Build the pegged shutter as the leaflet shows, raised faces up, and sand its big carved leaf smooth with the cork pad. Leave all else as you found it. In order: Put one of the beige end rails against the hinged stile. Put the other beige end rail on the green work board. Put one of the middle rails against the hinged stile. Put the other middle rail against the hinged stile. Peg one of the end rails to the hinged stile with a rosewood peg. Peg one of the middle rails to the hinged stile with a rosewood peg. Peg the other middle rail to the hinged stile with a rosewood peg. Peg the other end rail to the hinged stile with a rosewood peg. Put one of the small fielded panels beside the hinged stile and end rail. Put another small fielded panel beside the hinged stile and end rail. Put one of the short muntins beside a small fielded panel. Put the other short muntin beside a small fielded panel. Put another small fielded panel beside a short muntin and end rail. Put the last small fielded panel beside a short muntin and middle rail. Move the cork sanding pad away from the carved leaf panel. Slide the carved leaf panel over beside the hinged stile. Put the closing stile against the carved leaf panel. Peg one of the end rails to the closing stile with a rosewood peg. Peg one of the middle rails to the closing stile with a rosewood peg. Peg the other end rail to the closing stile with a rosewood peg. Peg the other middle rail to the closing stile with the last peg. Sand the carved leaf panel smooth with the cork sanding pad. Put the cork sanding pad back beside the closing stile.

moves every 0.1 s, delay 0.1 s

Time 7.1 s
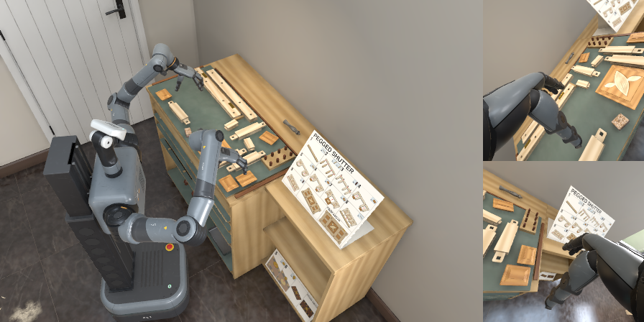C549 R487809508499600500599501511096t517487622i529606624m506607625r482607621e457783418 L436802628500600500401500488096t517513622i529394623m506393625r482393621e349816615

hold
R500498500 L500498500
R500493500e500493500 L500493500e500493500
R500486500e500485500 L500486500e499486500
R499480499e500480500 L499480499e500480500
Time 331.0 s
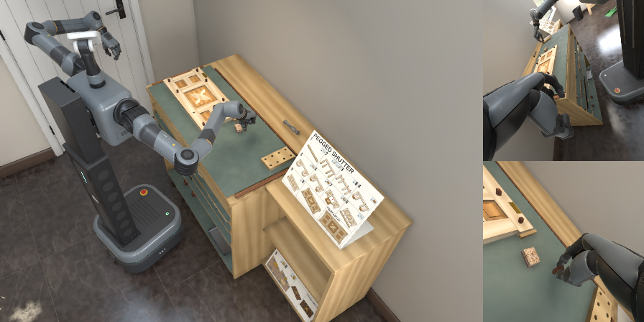C549 R503839600500600499562501579000t516537624i524556625m506545563r486543556e445792502 L320820718500600500417500556020t517479607i526428609m506456575r487460567e257750665

R455500529501483501500
R455500529500483501500
R455500529500484500500
R454500530500484500500
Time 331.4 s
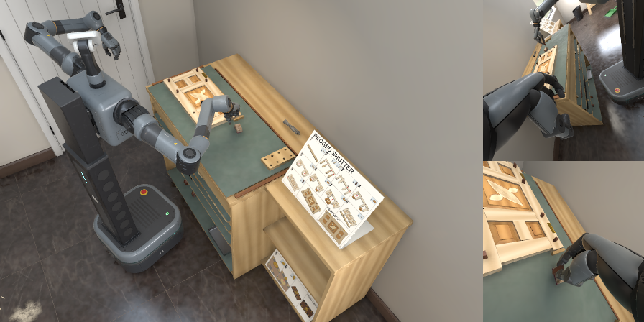C549 R483839612500600499540501592000t516537624i524556625m506545563r486543556e447793504 L320820718500600500417500556020t517479607i526428609m506456575r487460567e257750665

R454500530501483501500
R455500529501483501500
R455500529500483500500
R455500529500483500500
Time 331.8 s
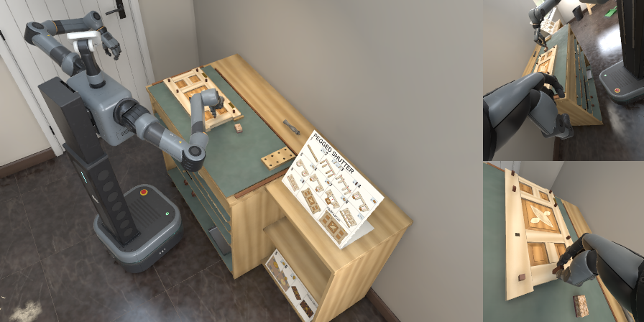C549 R463839625500600500516500599000t516537624i524556625m506545563r486543556e451798512 L320820718500600500417500556020t517479607i526428609m506456575r487460567e257750665

R455500529501484501500
R455500529501484501500
R462504524500486500500
R476512516500491500500
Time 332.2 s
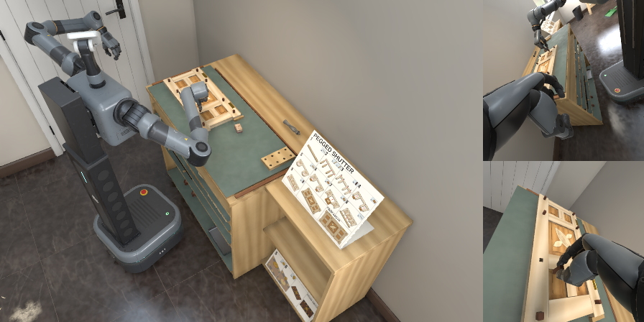C549 R443839638500600500491500600000t516537624i524556625m506545563r486543556e455805525 L320820718500600500417500556020t517479607i526428609m506456575r487460567e257750665

R488514508500495500500
hold
R499502500
hold
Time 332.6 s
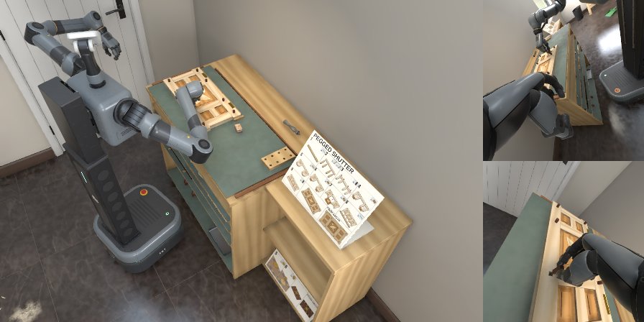C549 R436843642501600499482501598000t516537624i524556625m506545563r486543556e455809531 L320820718500600500417500556020t517479607i526428609m506456575r487460567e257750665

R500500500501500501500
hold
hold
hold
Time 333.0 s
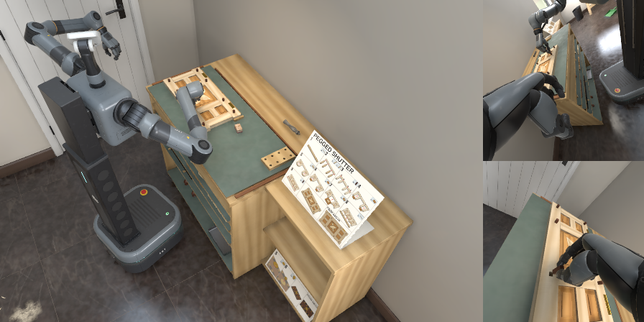C549 R436843642500600500482500598000t516537624i524556625m506545563r486543556e455809531 L320820718500600499417501556020t517479607i526428609m506456575r487460567e257750665

hold
R500502499500506500500
R500505498501510500500
R499506498501507500500
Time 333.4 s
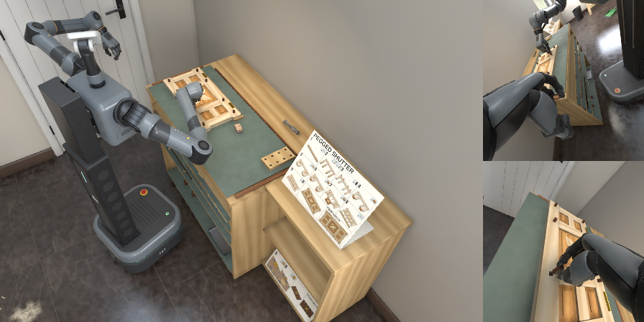C549 R436844642500600500488500599000t516537624i524556625m506545563r486543556e455809530 L320820718500600499417500556020t517479607i526428609m506456575r487460567e257750665

R499505499
R500506500500501500500t505514495
R500507500
R500508499
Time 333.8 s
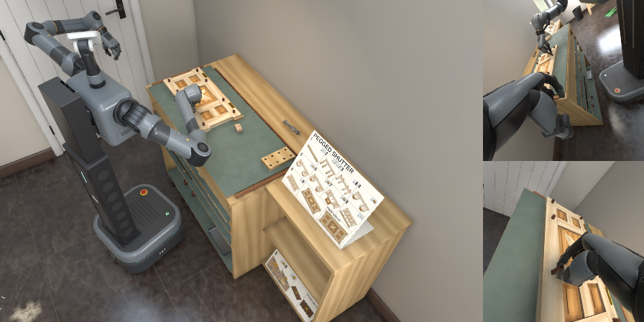C549 R436847642500600501492499600000t516537624i524556625m506545563r486543556e453811529 L320820718500600500417500556020t517479607i526428609m506456575r487460567e257750665

R500508499
R500508500
R500508500
R500506500
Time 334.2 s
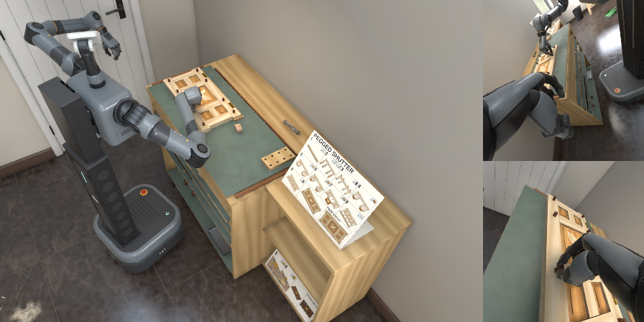C549 R436850641500600501492499600000t516537623i524556625m506545563r486543556e452813529 L320820718500600500417500556020t517479607i526428609m506456575r487460567e257750665

hold
hold
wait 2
Rt502507498i499493498
Rt500501500i500499500
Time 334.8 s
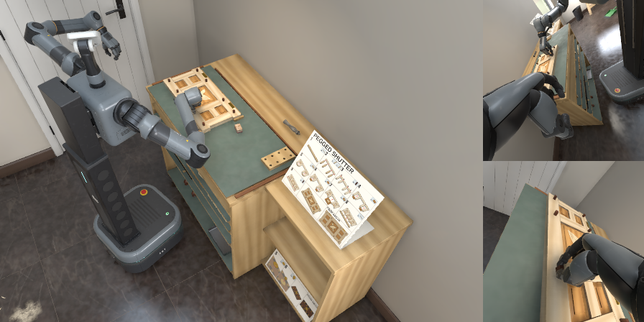C549 R436851641500600501492499600000t516537623i524556625m506545563r486543556e452813529 L320820718500600500417500556020t517479607i526428609m506456575r487460567e257750665

Rt500499500i500501500
Rt500498500i500501500
Rt500498500i500502500
Rt500497500i500503500
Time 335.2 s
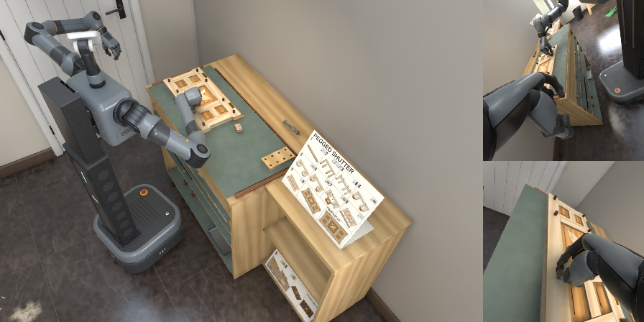C549 R436851642500600501492499600000t516535624i524558625m506545563r486543556e452813529 L320820718500600500417500556020t517479607i526428609m506456575r487460567e257750665

Rt501492500i501508499m500499504r500499504
Rt501491500i501508499m500500506r500499505
Rt501491500m500500506r500499505
Ri500501500m500500506r500499505
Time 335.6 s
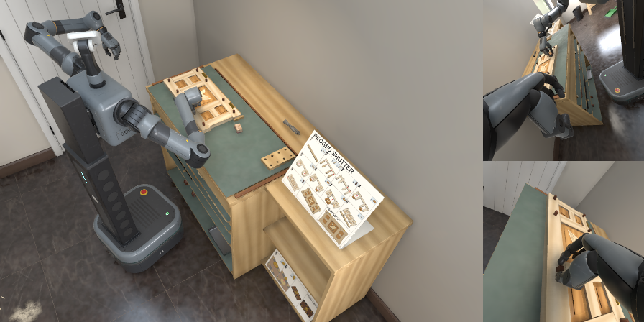C549 R436851642500600501492499600008t517530623i525564624m506544567r487542560e452813529 L320820718500600500417500556020t517479607i526428609m506456575r487460567e257750665

Rm500499505r500499505
Rt500497500m500499504r500499504
R501499500
R500497500t500499501
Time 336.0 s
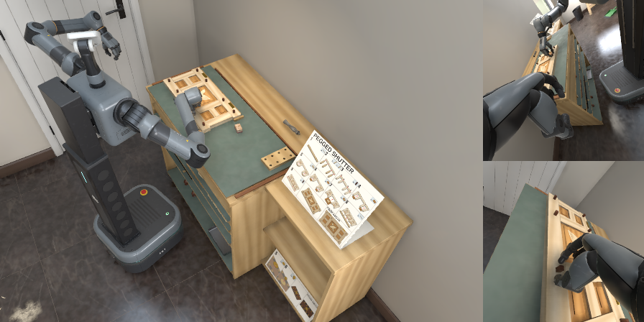C549 R436851641500600501492499600012t517526623i525566624m506544574r487541566e452813529 L320820718500600500417500556020t517479607i526428609m506456575r487460567e257750665

R500493500t500501501
R500488500t500504500i500499500
R500485499
R500483499
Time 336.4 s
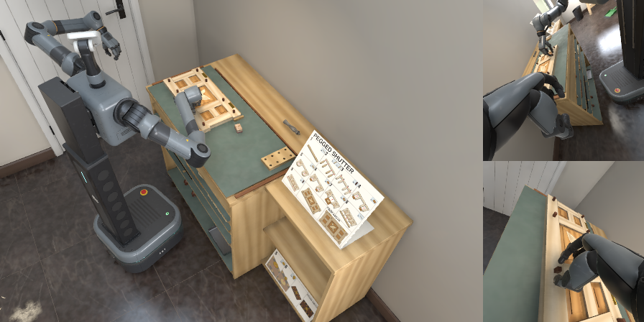C549 R436848642500600501492499600012t517525624i525565624m506543574r487540566e453812529 L320820718500600500417500556020t517479607i526428609m506456575r487460567e257750665

R500482500
R500483500
R500487500
hold
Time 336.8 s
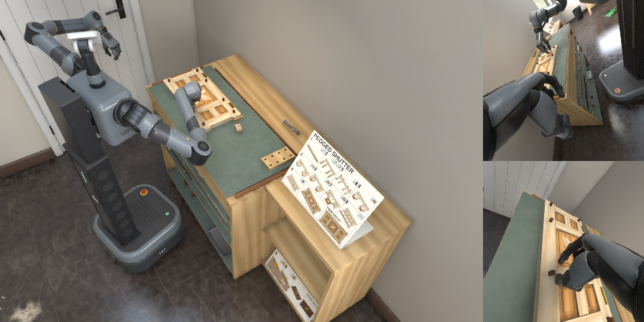C549 R436841641500600501492499600010t517528623i525565624m506543574r487540566e454809529 L320820718500600500417500556020t517479607i526428609m506456575r487460567e257750665

hold
R500500500
hold
B497500496
B487500483
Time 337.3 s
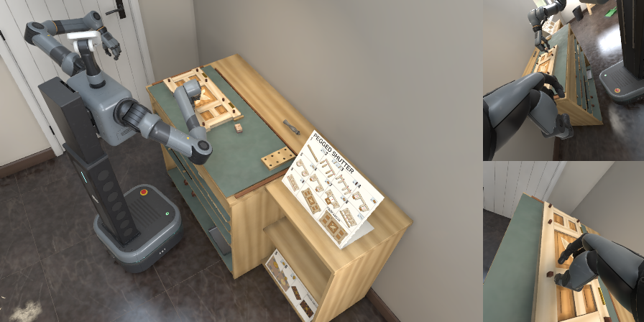C549 R436839641500600501492499600010t517528623i525565624m506543574r487540566e455809530 L320820718500600500417500556020t517479607i526428609m506456575r487460567e257750665

B474501463
R498498496 L499498497 B463502446
B457503437
R499499497 L500498497 B458502440
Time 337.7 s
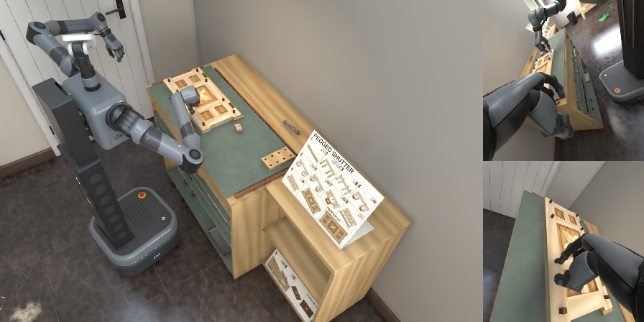C549 R435840626500600501501499600010t517528623i525565624m506543574r487540566e443809512 L327821713500600499423501563020t517479607i526428609m506456575r487460567e259750665

B463502448
B472501462
L500502503 B485501480
L500501502
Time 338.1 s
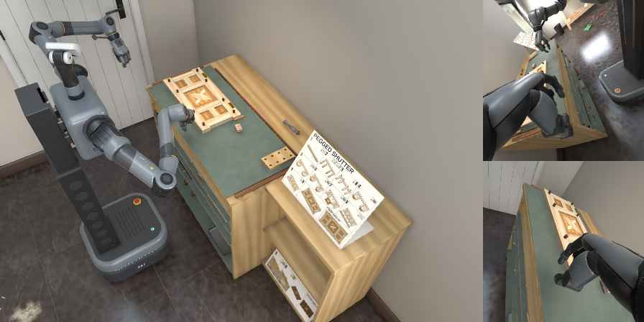C549 R430839598500600501517499598010t517528623i525565624m506543574r487540566e420809485 L337820701500600500434500575020t517479607i526428609m506456575r487460567e263750666

R502501502
hold
hold
hold
